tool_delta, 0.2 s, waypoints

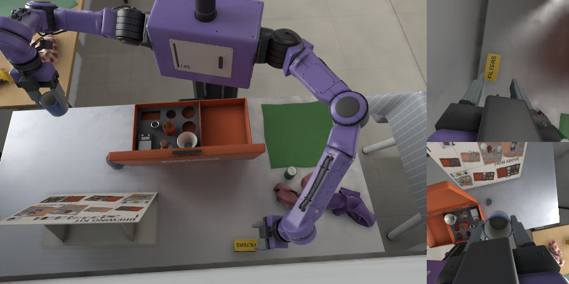R -473 708 439, 0 97 -25, -100 0 -1, 55. L 139 992 93, -41 91 -4, -3 3 100, 58. Base. Camera 1111, -1 92 40, 100 1 0

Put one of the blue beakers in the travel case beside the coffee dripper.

R500500500500500500495 L500496507 B500500500
